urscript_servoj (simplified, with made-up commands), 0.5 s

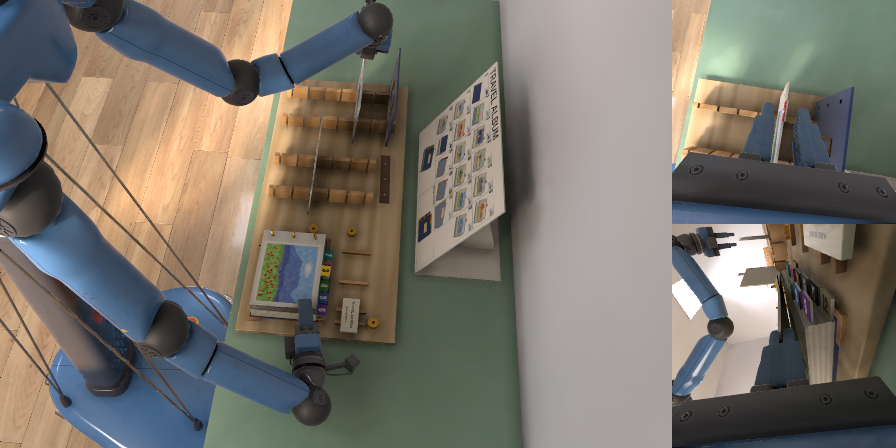R joints 14 18 48 76 -107 153, 458 -98 65, -12 99 -9, 0 -9 -100, 2. L joints 22 34 77 -33 -100 -126, 573 538 201, -6 55 -83, 99 -6 -12, 24. Torso joints 723. Base. Camera 545 -805 1399, -2 57 -82, 100 4 0
right: servoj([0.2501, 0.3070, 0.8294, 1.3281, -1.8649, 2.6642])
right: rq_move(250)
left: servoj([0.3767, 0.6003, 1.3373, -0.5707, -1.7390, -2.1954])
left: rq_move(190)
set_torso([0.723])
set_base([0.000, 0.000, 0.0000])

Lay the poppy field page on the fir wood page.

right: servoj([0.2499, 0.2995, 0.8486, 1.3210, -1.8615, 2.6784])
right: rq_move(217)
set_base([0.000, 0.000, -0.0001])
